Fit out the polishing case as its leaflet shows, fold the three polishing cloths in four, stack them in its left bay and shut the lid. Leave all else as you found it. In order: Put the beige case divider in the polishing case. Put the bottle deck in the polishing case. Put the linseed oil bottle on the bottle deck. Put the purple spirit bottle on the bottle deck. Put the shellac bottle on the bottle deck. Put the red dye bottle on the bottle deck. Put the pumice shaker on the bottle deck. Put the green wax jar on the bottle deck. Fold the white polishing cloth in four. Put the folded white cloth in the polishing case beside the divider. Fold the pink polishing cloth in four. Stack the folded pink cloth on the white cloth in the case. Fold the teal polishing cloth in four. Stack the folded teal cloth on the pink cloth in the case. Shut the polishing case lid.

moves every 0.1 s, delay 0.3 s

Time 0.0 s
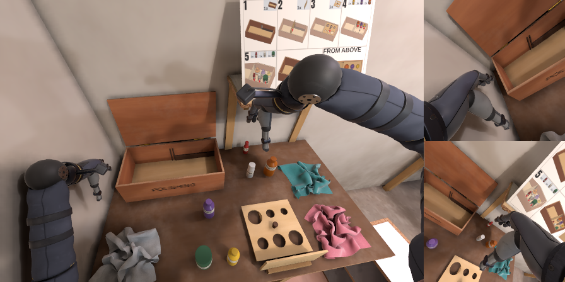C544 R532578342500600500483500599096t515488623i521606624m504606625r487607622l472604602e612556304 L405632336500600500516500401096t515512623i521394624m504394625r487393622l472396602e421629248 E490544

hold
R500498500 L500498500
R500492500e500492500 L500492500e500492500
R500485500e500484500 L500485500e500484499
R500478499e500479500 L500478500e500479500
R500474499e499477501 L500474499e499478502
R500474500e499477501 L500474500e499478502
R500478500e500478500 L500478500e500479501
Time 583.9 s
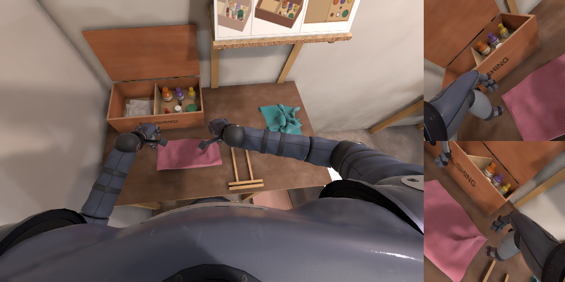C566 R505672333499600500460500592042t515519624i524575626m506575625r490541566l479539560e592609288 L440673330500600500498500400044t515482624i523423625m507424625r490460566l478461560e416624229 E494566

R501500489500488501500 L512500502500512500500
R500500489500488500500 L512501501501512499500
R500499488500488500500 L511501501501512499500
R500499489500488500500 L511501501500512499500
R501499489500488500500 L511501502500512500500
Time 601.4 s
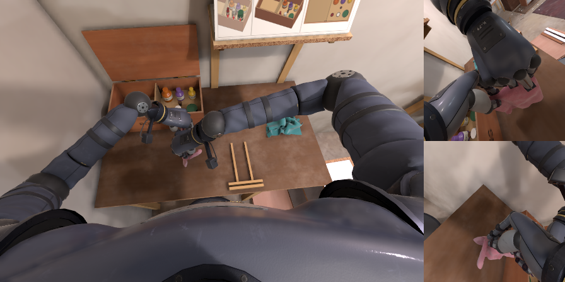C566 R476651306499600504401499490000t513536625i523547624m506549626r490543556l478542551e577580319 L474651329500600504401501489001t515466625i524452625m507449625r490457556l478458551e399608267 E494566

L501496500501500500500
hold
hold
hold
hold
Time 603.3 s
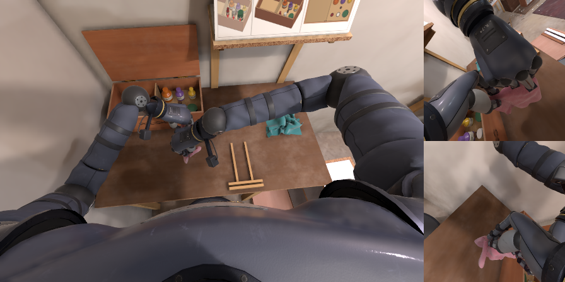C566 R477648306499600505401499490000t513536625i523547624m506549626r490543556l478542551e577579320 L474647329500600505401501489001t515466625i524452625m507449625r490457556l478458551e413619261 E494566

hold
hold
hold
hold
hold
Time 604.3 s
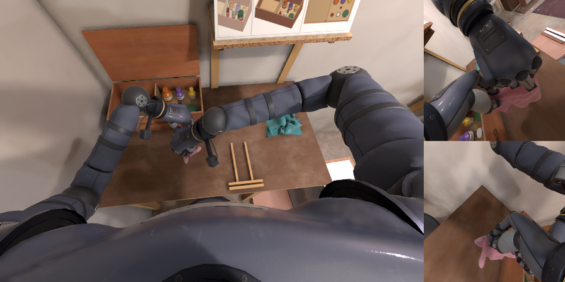C566 R477648306499600505401499490000t513536625i523547624m506549626r490543556l478542551e577579320 L474647329500600505401500489001t515466625i524452625m507449625r490457556l478458551e414619261 E494566

R493505486499500500500 L493506486498500500500
R492507484498500500500 L492507485
R492508485 L492507485498500499500
R494510488499500500500 L494511488e497502486
R495513492498500500500 L495514492498500500500e500503489
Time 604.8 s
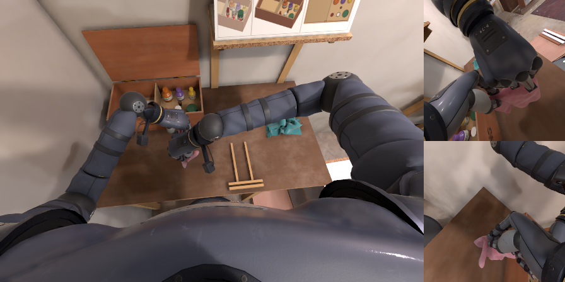C566 R474651300499600503401499490000t513536625i523547624m506549626r490543556l478542551e574583319 L471650324500600503401500489001t515466625i524452625m507449625r490457556l478458551e411620255 E494566

R497516497498500500500 L498516498
R500516503 L500516504499500500500
R503514510 L502513509
R504511514 L504510513
R505509516 L505509516
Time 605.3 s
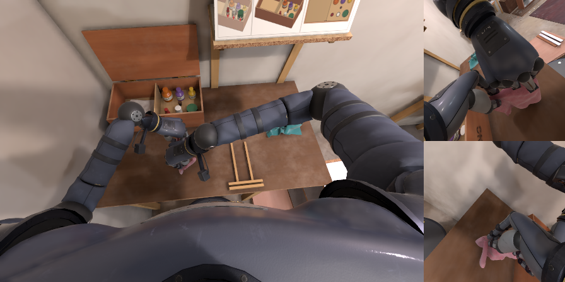C566 R471658297499600501401499490000t513536625i523547624m506549626r490543556l478542551e571588317 L469657321500600500401500489001t515466625i524452625m507449625r490457556l478458551e411621251 E494566

R506508516 L506507516
R507506516 L506506516
R507505516 L507505516
R507505516 L507505516500500500500
R507505516 L508505516
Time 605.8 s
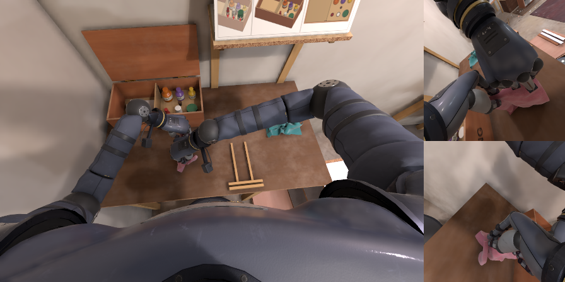C566 R474663305499600501401499490000t513536625i523547624m506549626r490543556l478542551e572586318 L471662328500600500401500489001t515466625i524452625m507449625r490457556l478458551e415621258 E494566

R509506515500500499500 L509506515500500499500
R511507512500500498500 L510507512
R510507510500500498500e500492504 L510506510501500498500
R509506508500500498500 L509505507
R507504505 L506504506
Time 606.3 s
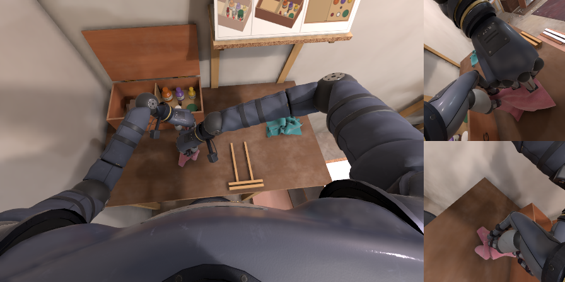C566 R479666313500600500401500490000t513536625i523547624m506549626r490543556l478542551e573582319 L476665336501600499401501489001t515466625i524452625m507449625r490457556l478458551e421620265 E494566

R505503503500500499500 L505503504500500499500
R503502502 L503501502
hold
hold
hold
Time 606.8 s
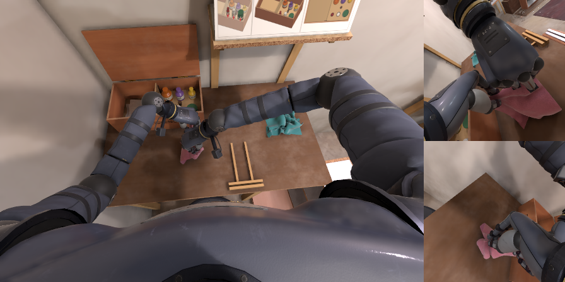C566 R482668316502600500401503490000t513536625i523547624m506549626r490543556l478542551e574580320 L479667339504600500401504489001t515466625i524452625m507449625r490457556l478458551e424620268 E494566

hold
R503501500 L503501501
R507503501 L507503501
R511504502500500499500 L511504502500500499500
R514505502 L514505502e506499504
R515506502500500499500 L516506502500500499500e502497507
R515506502 L515506502501500499500
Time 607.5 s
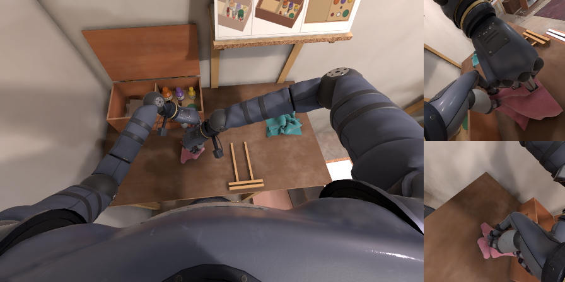C566 R484669317503600500401503490000t513536625i523547624m506549626r490543556l478542551e576580320 L481668340504600500401504489001t515466625i524452625m507449625r490457556l478458551e425620268 E494566

R514506501500500499500 L514507502
R514507501500500498500 L515507501500500498500
R515508500500500498500 L515508500500500498500
R515508501500500498500 L514508500500500498500
R514508500 L514508500
